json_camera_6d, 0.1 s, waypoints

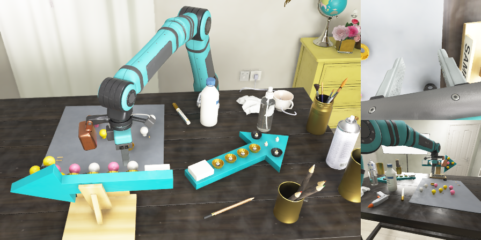R -169 109 1093, 1 80 60, 19 59 -78, 51. Camera 834, 0 -80 -60
{"arm": {"position": [-0.169, 0.109, 1.093], "rotation": [0.981, -0.121, 0.150, 0.192, 0.591, -0.783], "gripper": 0.051}}

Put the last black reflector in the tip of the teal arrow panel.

{"arm": {"position": [-0.245, 0.120, 1.086], "rotation": [0.981, -0.117, 0.152, 0.192, 0.588, -0.786], "gripper": 0.051}}
